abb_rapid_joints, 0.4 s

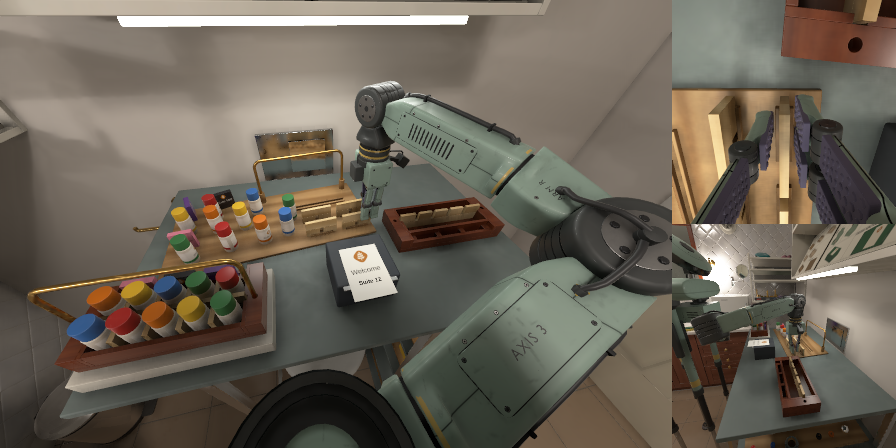R joints 74 110 -76 102 112 -99 -67, 668 -150 56, 0 0 -100, -99 -17 0, 16. Torso joints 619. Base. Head -8 43. Camera 238 -11 421, 72 -10 -68, -13 -99 0
MoveAbsJ [73.9,109.8,-76.0,102.4,112.4,-98.6,-67.0], vmax, fine, tool0;
g_MoveTo 16.2;
Set_torso [618.9];
Set_base [0.0,0.0,0.0];
Set_head [-7.7,43.1];

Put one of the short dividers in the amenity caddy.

MoveAbsJ [74.0,110.1,-76.1,102.4,112.7,-98.4,-67.1], vmax, fine, tool0;
g_MoveTo 0.2;
Set_base [0.0,-0.1,0.0];
